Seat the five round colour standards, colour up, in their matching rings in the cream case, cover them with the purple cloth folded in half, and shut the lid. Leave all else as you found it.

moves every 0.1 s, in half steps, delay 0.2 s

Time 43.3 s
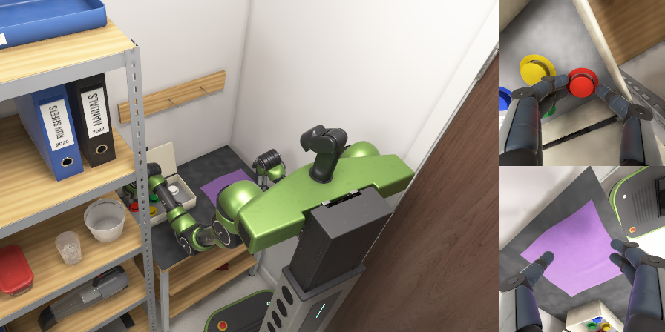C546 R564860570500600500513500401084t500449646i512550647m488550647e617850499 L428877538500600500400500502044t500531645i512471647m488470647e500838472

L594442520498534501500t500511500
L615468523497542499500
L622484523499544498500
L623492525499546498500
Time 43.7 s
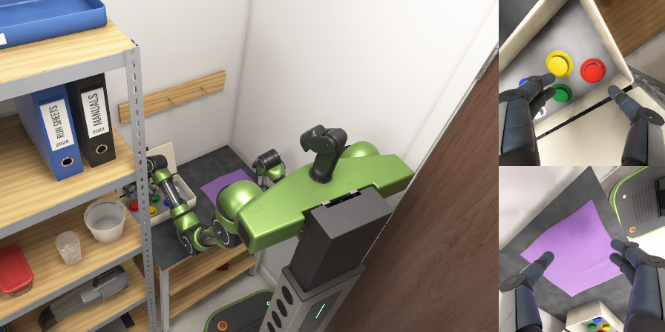C546 R564860570500600500513500401084t500449646i512550647m488550647e617850499 L441865541499600499402499518082t500550646i512451647m488451647e505840471

L626498525499546498500
L627500527499546498500
L628502529499544498500
L629502530501544497500
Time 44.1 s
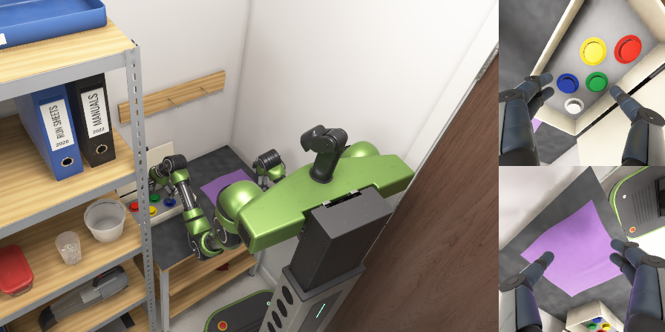C546 R564860570500600500513500401084t500449646i512550647m488550647e617850499 L459864545499600499409500541083t500551646i512450647m488451647e514844468

L631502529501544497500
L630502527501546497500
R498500501 L630500527501546497500
R483506511500492500500 L629498526502546499500
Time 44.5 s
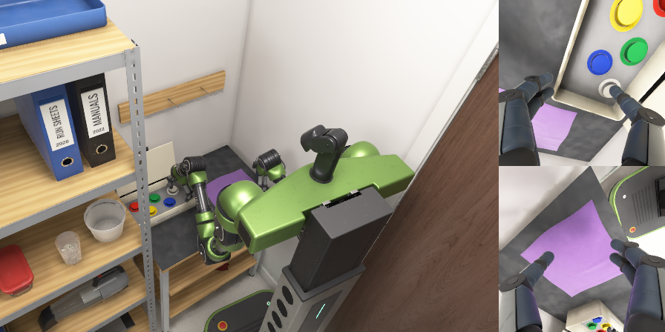C546 R564860570500600500513500401084t500449646i512550647m488550647e617850499 L481865550500600499422501563083t500551646i512450647m488451647e521846465

R465514527499484498500 L629498526501546497500
R457520547499472498500 L628502524501544497500
R459528562499466498500 L623506525501544497500
R472548563500468500500 L611528521502540499500
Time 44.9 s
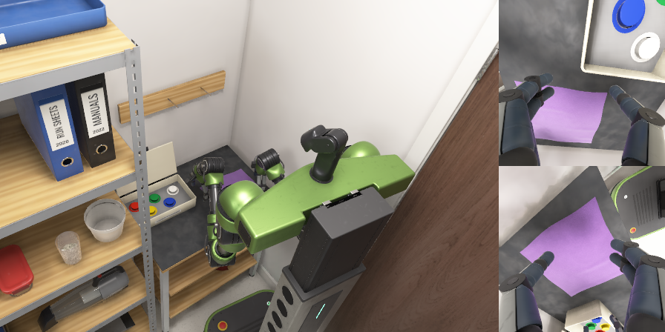C546 R561862572500600499518499402084t500449646i512550647m488550647e614849502 L503865554500600499441501581083t500551646i512450647m488451647e526847464

R486566555501474502500 L594550515502534499500
R496572534 L560562508
R501562516 L530560502499510498500
R502540503 L511540498
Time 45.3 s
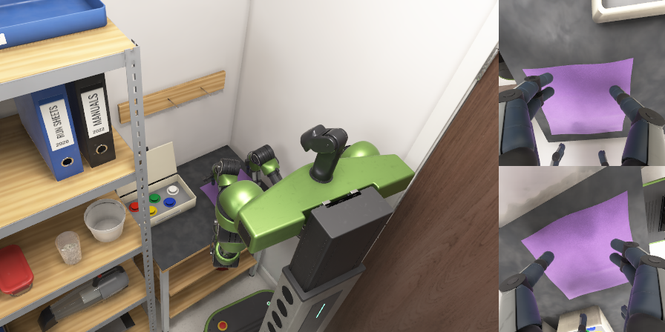C546 R556870583501600499535498406084t500449646i512550647m488550647e613849506 L520870558500600499461501592083t500551646i512450647m488451647e530847462

R502520499 L502520499
L500506500502500499500
hold
hold
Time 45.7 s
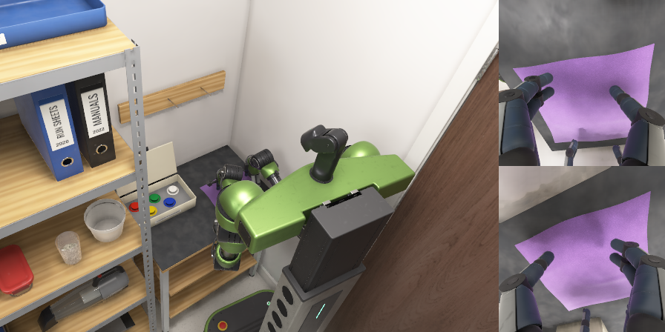C546 R556877584501600499537499407084t500449646i512550647m488550647e614849505 L523877558500600498463502593083t500551646i512450647m488451647e530848461

L501498497
R499508498 L501508497
R499524498 L499524498
R500538500 L499538498
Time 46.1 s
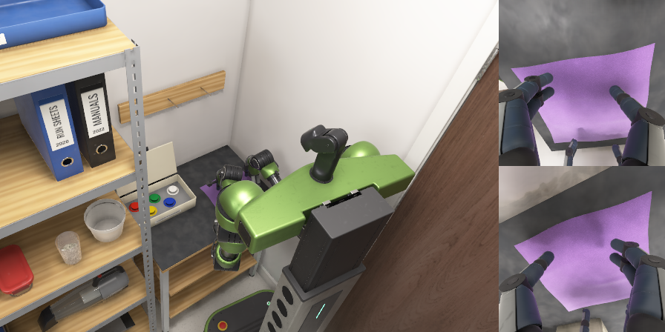C546 R556877584500600500537499407084t500449646i512550647m488550647e614849504 L523877558500600499463501593083t500551646i512450647m488451647e530848460

R502544499 L499544498
R502540499 L501540497
R501530497 L501530497
R501518497 L502518499
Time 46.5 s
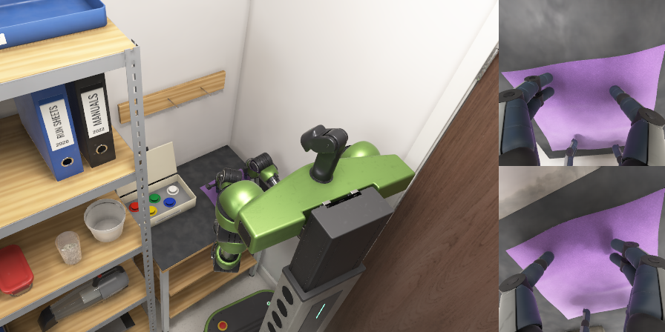C546 R556884584501600499537499407084t500449646i512550647m488550647e615849503 L523884558500600499463501593083t500551646i512450647m488451647e530848459

hold
Rt500502500i500499500m500499500
Rt500508500i500495500m500495500 Lt500496500i500504500m500504500
Rt500516499i500488500m500488500 Lt500495500i500505500m500505500
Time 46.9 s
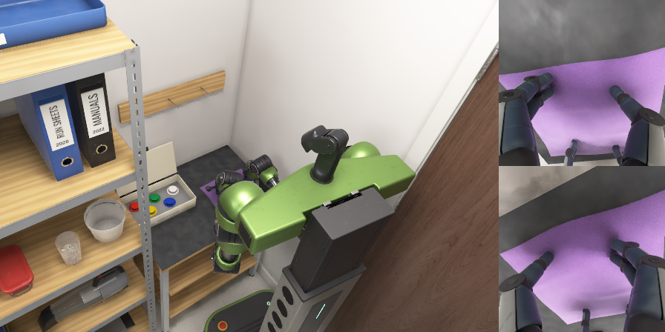C546 R556885584501600500537499407084t500449646i512550647m488550647e615849503 L523885558500600499463501593083t500551645i512450646m488450647e530848458

Rt500526497i500480499m500480499 Lt500495500
Rt500528496i500477498m500477498 Lt500494500i500506500m500505500
Rt500525495i500475497m500476497 Lt500499500m500505500
Rt500519495i500475496m500475496 Lm500505500
Rt500514496i500476496m500476496 Li500506500m500501500
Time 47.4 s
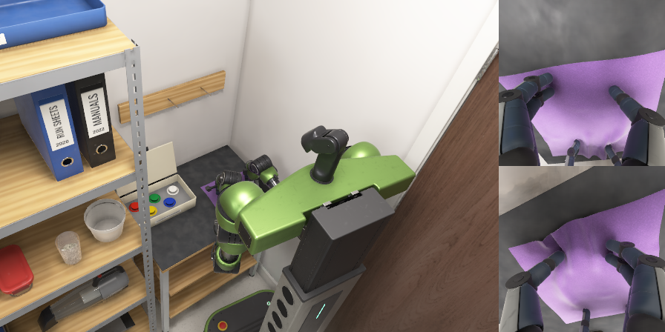C546 R556886583501600499537498407047t500475643i512538646m488538646e615849503 L523886558500600499463501593080t500549645i512451646m488452646e530848459

Rt500511497i500481497m500478496 Li500506501
Rt500509498i500488498m500479496 Li500506501
Rt500508498i500491498m500484496
Rt500508498i500491498m500488498
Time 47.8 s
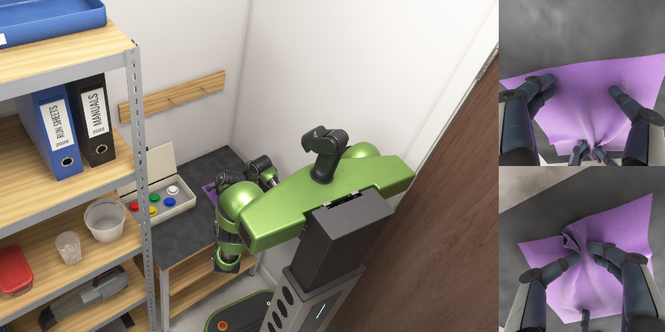C546 R556886584501600499537499407005t500492638i512512642m488517643e615849503 L523886558500600499463501593079t500549645i512452646m488453646e530848459

R500500500500500500500t500507498i500491498m500490498
Rt500508498i500491498
Rt500509497i500490497m500489497
Rt500510496i500489496 Lt500499500i500501500m500501500
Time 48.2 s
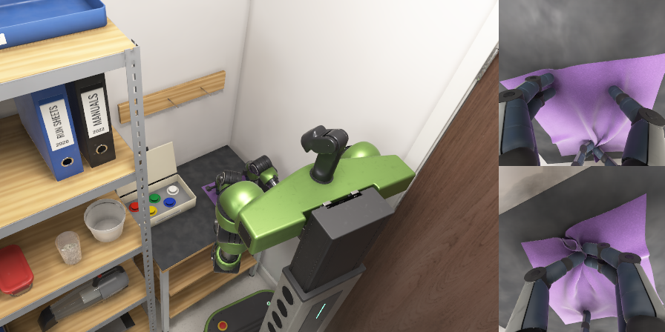C546 R556886584500600499537499407000t500495639i512509643m488510643e615849503 L523885558500600499463501593079t500549645i512452646m488453646e530848459

Rt500511495m500488496 Lt500489500i500508500m500508500
Ri500488496 Lt500479498i500516499m500516499
Rm500487495 Lt500471496i500523498m500522498
Rt500511494i500487495 Lt500473494i500524497m500521497
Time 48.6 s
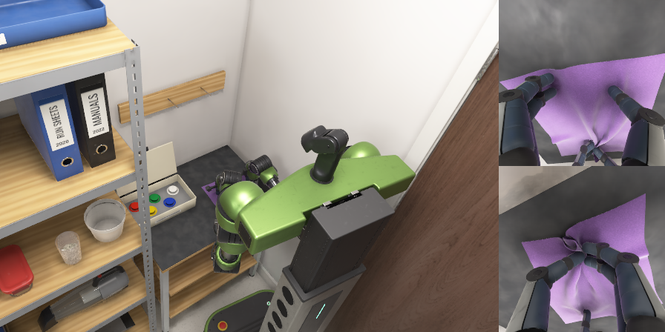C546 R556886584500600499537499407000t500496640i512509644m488509644e615849503 L523885559500600499463501593068t500543645i512455646m488459646e530848459

Rt500512494m500487495 Lt500478494i500526496m500519496
Lt500485496i500526496m500516497
R502502499 L498502501t500489498i500521497m500513498
R502498499 L500496500t500491499i500515498m500511499
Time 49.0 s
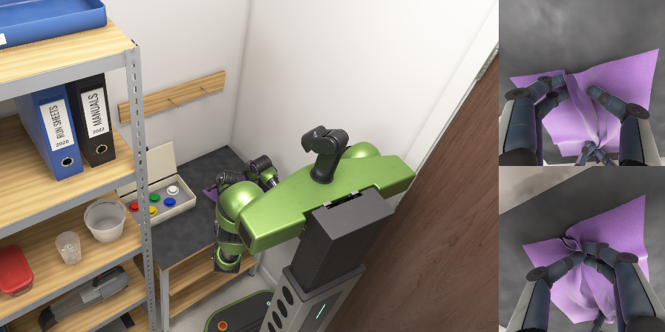C546 R556886584501600499537499407000t500495640i512509644m488509644e615849503 L523886558500600498463502593014t500512639i512479643m488483642e530848459

R502492499 L500488500t500492498i500511498m500509498
R502484499 L502480499t500492498i500509498m500509498
R502472499t500513494i500487495m500487495 L501470497t500492498i500508499m500509498
R501464497 L501464497t500491497i500508498
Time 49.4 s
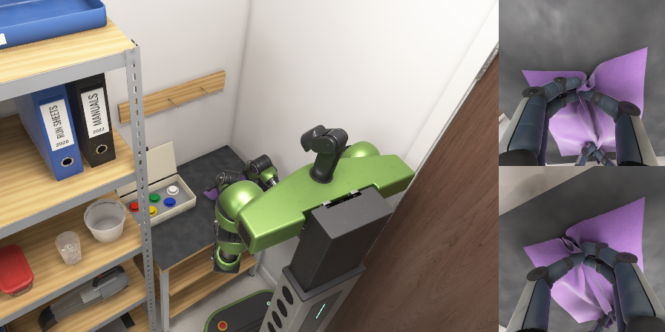C546 R556885584501600499537499407000t500496640i512508644m488508644e615849503 L523885559500600499463501593000t500506638i512491642m488492642e530848459

R501458497m500487494 L501458497t500490496i500510497m500510497
R499456498t500514493i500486494m500486494 L501458497t500489495i500510496m500511496
R499468498 L501468497i500511496m500512495
R500480500 Lt500488495
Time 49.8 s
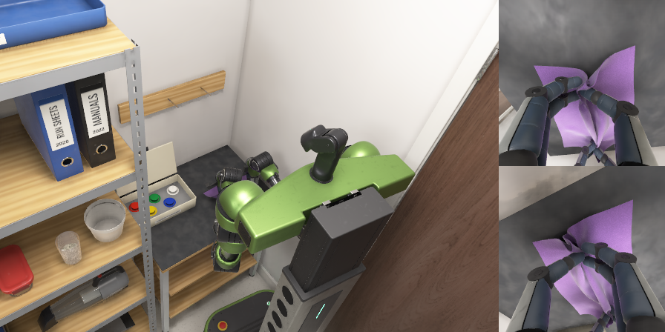C546 R556879584500600499537499407000t500496641i512508645m488507645e614849504 L523879558500600499463501593000t500505640i512492643m488493644e530848460

Rt500515492i500485493m500486493 L500492500m500512495
Lt500487494i500511495
Li500512495m500513495
hold
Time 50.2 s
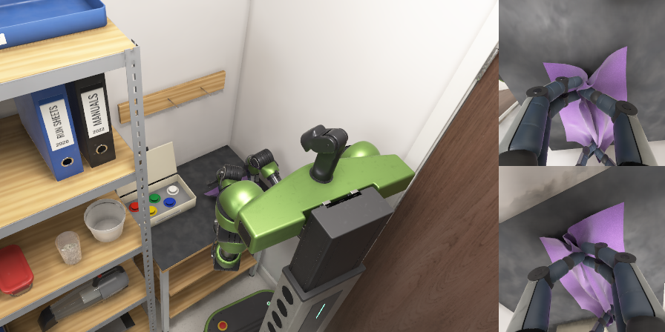C546 R556876584500600499537499407000t500496641i512508645m488507645e614849505 L523877559500600499463501593000t500505641i512492644m488492644e530848461

R501500497 Lt500487493m500514494
Lt500486493i500513495
L499500498i500513494
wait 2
L501500497
R500488500 L501490497
R500470500 L501472497501498502500
R500442500501498502500 L501442497501496502500
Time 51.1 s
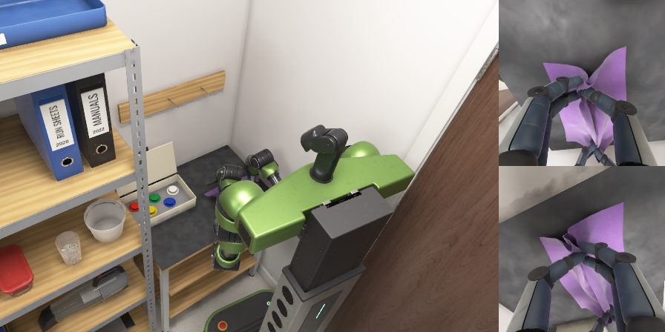C546 R556877584501600499537499407000t500496641i512508645m488507645e614849505 L523877559500600499463501593000t500505641i512493644m488493645e530848461

R501416497 L501414497501494502500
R498392497502496503500 L496392498501492502500
R492378495502496503500 L491378497502490503500
R471378492503494505500 L472378494503486505500
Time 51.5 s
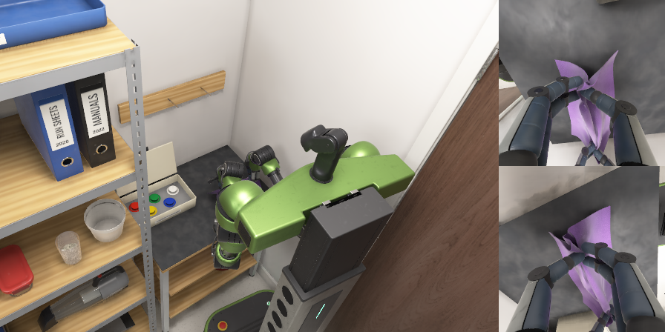C546 R556867584500600499537500407000t500496641i512508645m488507645e611848508 L523867558500600500461500592000t500505641i512493644m488493645e530846465

R444390487503492505500 L445390488503482505500
R414410482506490506500 L414412482503478508500
R393432479506490506500 L392432477503476508500
R379450476504490507500 L379452476503476508500
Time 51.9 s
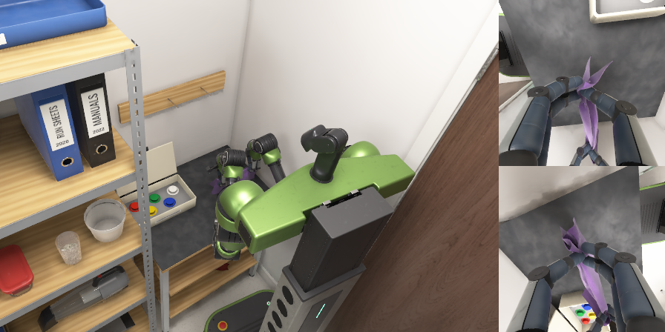C546 R550847583497600502541503409000t500496641i512508645m488507645e603844515 L517847558497600502453497588000t500505641i512493644m488493645e528843472

R374466475504490507500 L374466475504476509500
R371476474505490508500 L370476477504476509500m500514493
R369484475505490508500 L369484475504476509500
R369490475504490509500 L369490475504476509500
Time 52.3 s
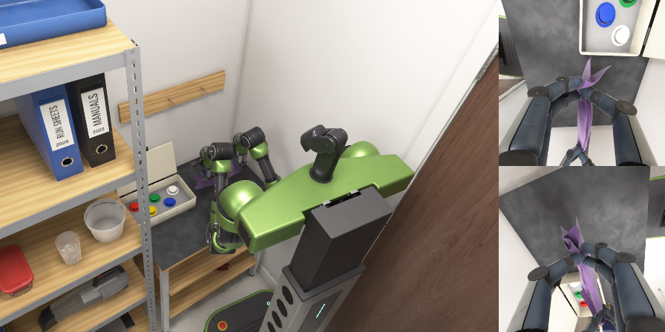C546 R530839580493600504546507411000t500496641i512508645m488507645e591839518 L496840554492600503442493581000t500505641i512493644m488493645e522842475

R369494475504490509500 L369496475504476509500
R369498475507490510500 L369498475502476511500
R369500475507490510500 L369500475502478511500
R369502475507490510500 L369502475502478511500
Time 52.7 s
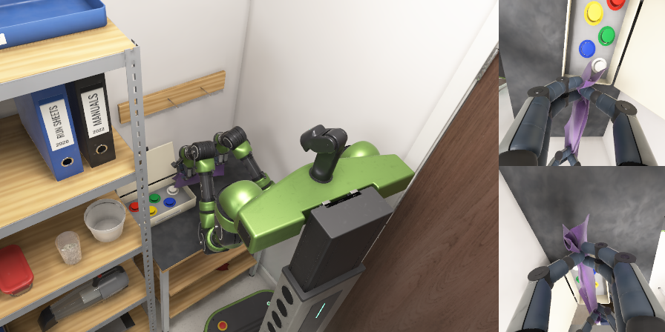C546 R505838576488599506551512415000t500496641i512508645m488507645e580834518 L471838550487599503430488571000t500505641i512493644m488493645e515841475

R370504477505490511500 L370504477502476511500
R370508477505490511500 L370508477503476512500
R373514478507490510500 L373512480503476512500
R383524481508490512500 L381524482504480514500
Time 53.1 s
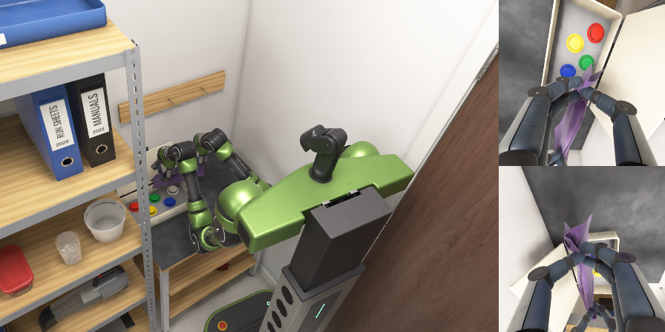C546 R485839572484598508555516418000t500496641i512508645m488507645e570827518 L452839547482598502423484562000t500505641i512493644m488493645e508839475

R396538487509492511500 L395538485504482514500
R421552492510494512500 L421554492504486514500
R454564499510496512500 L454568499506492513500
R482572502509498511500 L482574502506496513500
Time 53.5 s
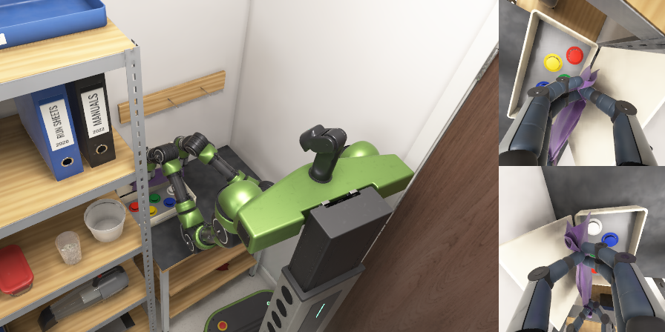C546 R465843569478597511558522422000t500496641i512508645m488507645e562821516 L431844544475597502418478552000t500505641i512493644m488493645e503839473

R499576503 L497576499
R508572495502500503500 L506570494502500503500
R516566485496500498500 L513566484498500497500
R523562473489500490500 L520558472494500487500
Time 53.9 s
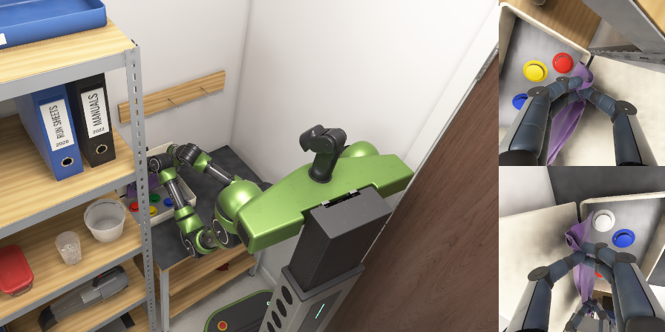C546 R461856569473595515558529423000t500496641i512508645m488507645e565824515 L427858544469595503418472549000t500505641i512493644m488493645e506842468

R528554465482500488500 L526552464491500482500
R533550459479500485500 L530546459487500477500
R537548457476500482500 L532544458484500475500
R537544457475500480500 L533540459483500473500
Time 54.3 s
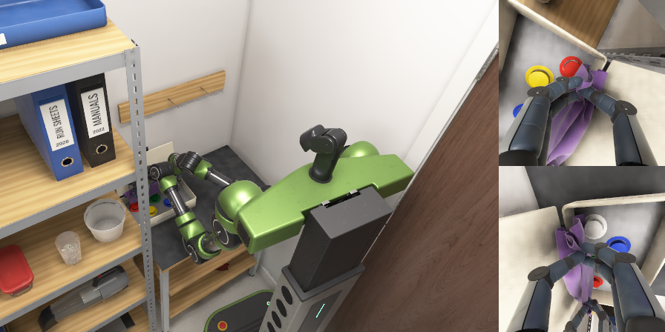C546 R464865565478597509559521422000t500496641i512508645m488507645e567826514 L430866540476597500416479550000t500505641i512493644m488493645e508844465

R535540458472500480500 L532536458483500470500
R531532463474500481500 L530530461484500472500
R525524469477500484500 L524522468486500475500
R519516478485500488500t500513493i500487494m500488494 L517516479489500483500t500488494i500511495m500512494
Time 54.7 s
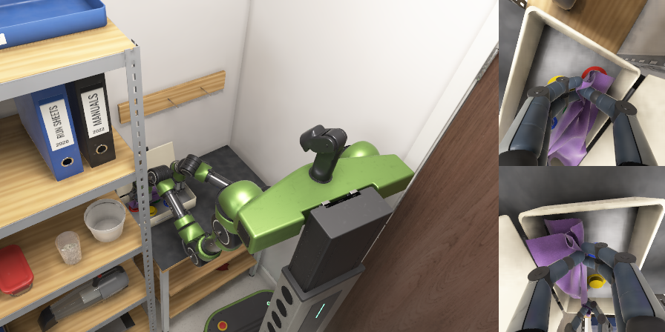C546 R470873558489599495560503420000t500496641i512508645m488507645e566825514 L436873532492599491414498551000t500505641i512493644m488493645e507844464

R511510488491500494500t500503499i500495498m500496498 L510510489t500497499i500504498m500505498
R509506492495500496500t500492503i500504501m500505501 L507506493497500495500t500507503i500495501m500496501
R509504492495500496500t500488504i500507502m500508502 L508504490497500495500t500511504i500493502m500492502
R511502488492500495500t500488504i500508502m500509502 L512500485496500493500t500511504i500492502m500492502
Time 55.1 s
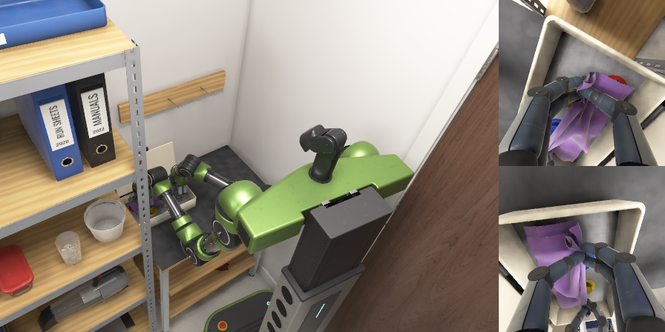C546 R473877554495599486560492420000t500495642i512508645m488507645e566825514 L439877529501599485415509551000t500506642i512492645m488492645e506843464

R513496484492500495500t500494502i500505501m500505501 L515496483496500493500i500495501
R515490483494500494500i500502500 L517490482496500493500t500502500i500498500m500498500
R516482480495500496500 L517482482497500495500
R515468483t500497500i500503500m500503500 L514468481t500502500i500497500m500497500
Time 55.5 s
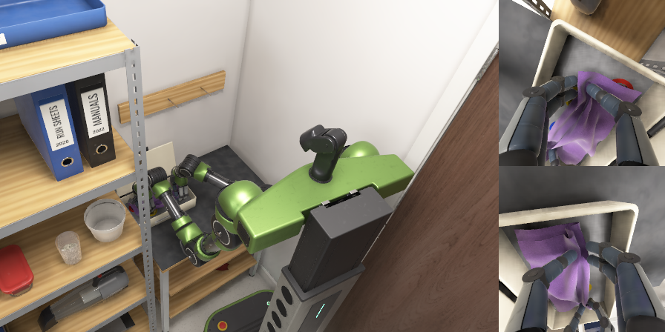C546 R474877552498598482559487421014t500484646i512515647m488515647e566825514 L440877527505598483415513551015t500517646i512485646m488485647e506844464

R513450484501500502500 L513450484501500502500
R511428491505500504500 L519436481503496505500m500498500
R506408494 L529432471503490505500i500499500
R489392505508498505500t500497500i500503500m500503500 L547446451503480505500
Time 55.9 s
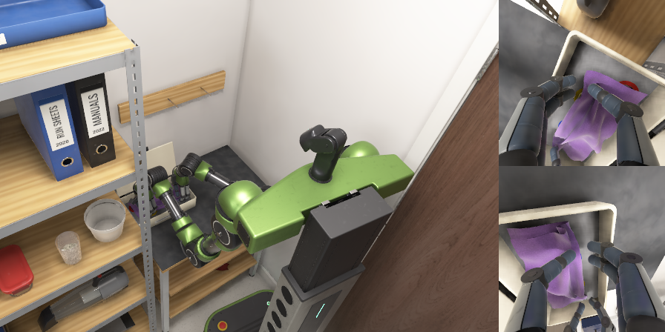C546 R476871549499598482559486421019t500481646i512517647m488517647e567826513 L442871524505598482415514551019t500518646i512482646m488482647e507844463

R467386519513498508500 L567476428504468502500
R443390533520498516500 L583502410505458504500
R423398543527498523500 L591518402505454504500
R412404545532498527500 L593524401505452504500
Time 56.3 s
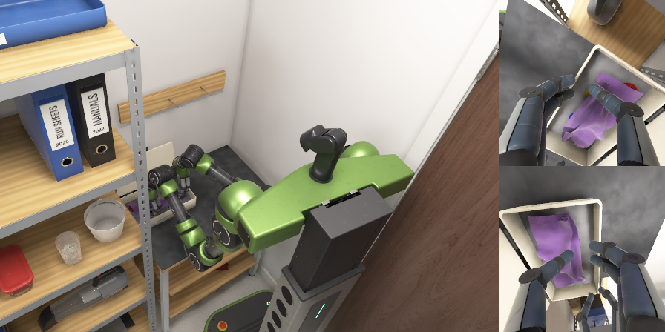C546 R473854551495599487560493421024t500479646i512520647m488520647e563822514 L450864515505599486409510540019t500519646i512482646m488482647e514848455

R410404542536498529500 L591524402502452503500
R411402539536500529500 L585520404502452503500
R410402537536500529500 L580516407501452504500
R407406541534500530500 L575510410502452506500
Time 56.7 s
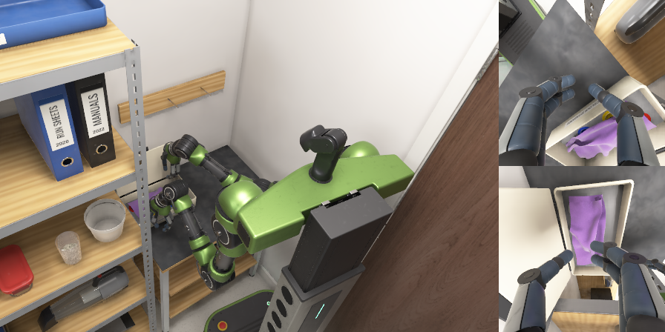C546 R458838559480598505561516422025t500478646i512521647m488521647e556814514 L465868499506599490401507514019t500519646i512482646m488482647e528851439

R405414548534500530500 L566506411501452504500
R415436548531502525500 L551498410501452504500
R432468539524502518500 L529492402501452504500
R454494525515500512500 L502486394501452504500
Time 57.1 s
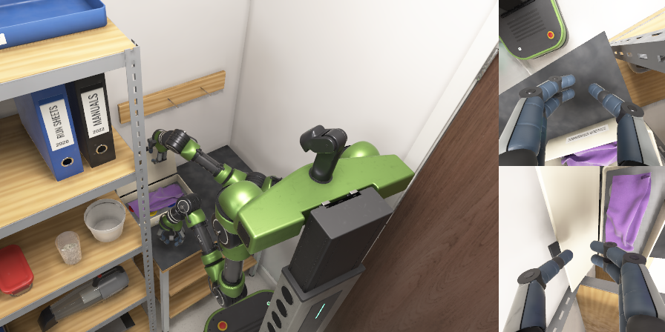C546 R440821568464590525555542428026t500478646i512521647m488521647e549803515 L478870482505600494402503483019t500519646i512482646m488482647e537850425

L475478388502454506500
R493502504503500505500 L451472384503458505500
L432470384503462505500
L420470388503466505500
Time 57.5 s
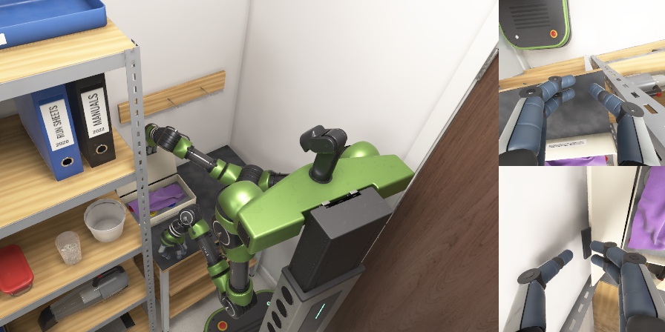C546 R434821571460586531553549431026t500478646i512521647m488521647e546799515 L477867466504600496409502460019t500519646i512482646m488482647e546849420

L414474389502468506500
L424490406502472506500t500509500i500492500m500492500
L446514432501482504500t500513500i500488500m500487500
L470526462501490504500i500489500
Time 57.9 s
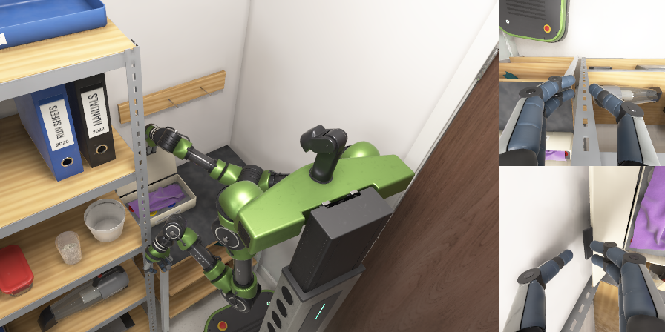C546 R434821571459586531552550431026t500478646i512521647m488521647e546799515 L462863446502600500420501440023t500521646i512480646m488481647e545850429

L486520483
hold
L501502497498500501500
hold
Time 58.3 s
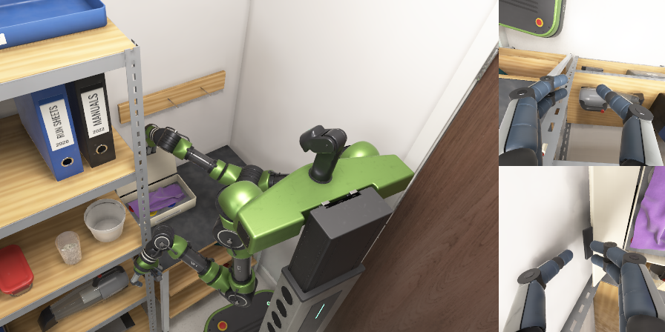C546 R434821571459586531552550431026t500478646i512521647m488521647e546799515 L458866442500600500423500437044t500531646i512470647m488470647e545850431

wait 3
R504496499 L503498501
R504496502
hold
hold
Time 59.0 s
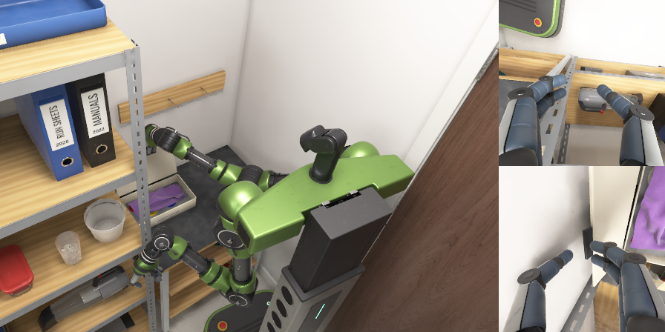C546 R434821571459586531552550431026t500478646i512521647m488521647e546799515 L458867441500600500423500437045t500532646i512469647m488469647e546850431

hold
R503514498
R502530499
R502544499
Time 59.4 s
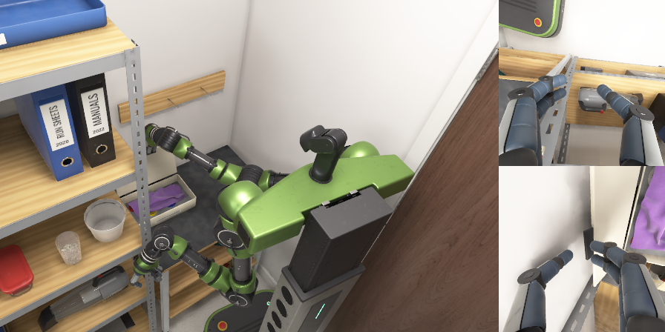C546 R434821572459586531552550431026t500478646i512521647m488521647e546799516 L458867442500600500423500437045t500532646i512469647m488469647e545850431

R500542500
R500528500
hold
hold
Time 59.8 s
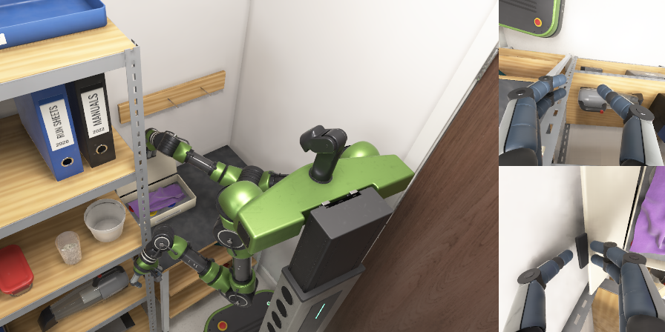C546 R433828572459586531552550431026t500478646i512521647m488521647e547800515 L458867442500600500423500437045t500532646i512469647m488469647e545850431

Rt500505500i500495500m500495500
Rt500506500i500494500m500494500
Rt500506500i500494500m500494500
Rt500506500i500494500m500494500
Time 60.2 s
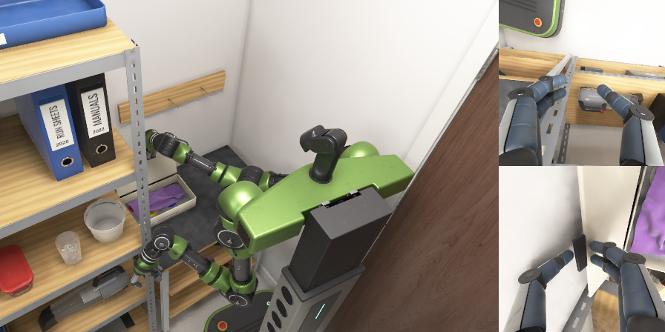C546 R433828572459586531552550431017t500482646i512517647m488516647e547800515 L458867442500600500423500437045t500532646i512469647m488469647e545850431

Rt500501499i500499499m500494499
Ri500499499m500494500
Rt500505498i500496498m500498499
Rt500509497i500494498m500496498
R503500498t500510497i500493498m500495497
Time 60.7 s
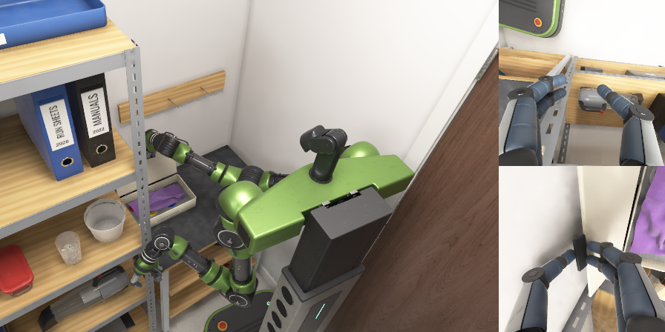C546 R433828571459586531552550431014t500483646i512515646m488513647e547800515 L458867442500600500423500437045t500532646i512469647m488469647e545850431

R511496488504500502500t500510497m500494498
R523492473505500504500t500511496i500492498m500494498
R541490449510500508500t500512496i500491498m500494498
R556492428514500510500
R569502412516500513500
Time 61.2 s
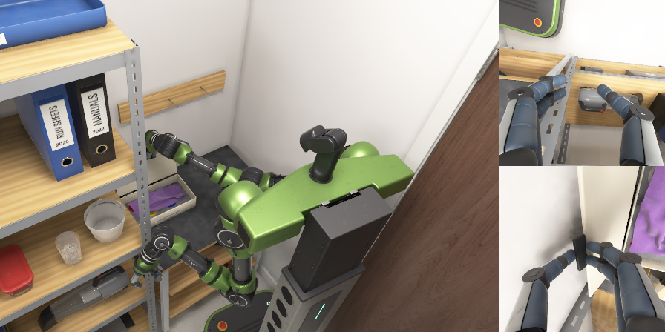C546 R435828569458585532552551431012t500485646i512515647m488512646e550806513 L458867442500600500423500437045t500532646i512469647m488469647e545850431

R575512403518500512500
R577526402519500514500t500507497i500492497m500494498
R577538402519500514500 L503498501
R574552404519500514500
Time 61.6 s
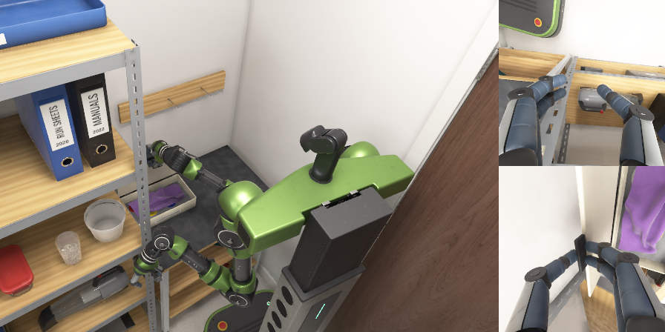C546 R445828555453579540548561437006t500489645i512513647m488510646e562824503 L458866441500600500423500437045t500532646i512469647m488469647e545850431

R570564409519500514500
R565576417519500514500m500494498
R561586425519500514500
R552596433518500512500
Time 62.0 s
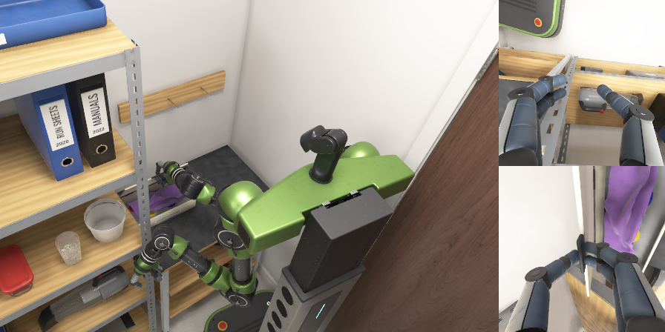C546 R457836540447570548542571444003t500490644i512510646m488510646e578838494 L458866442500600500423500437045t500532646i512469647m488469647e545850431

R546602442518500512500
R539606453518500512500
R529604464516500513500
R521592474515500512500t500503500m500492497
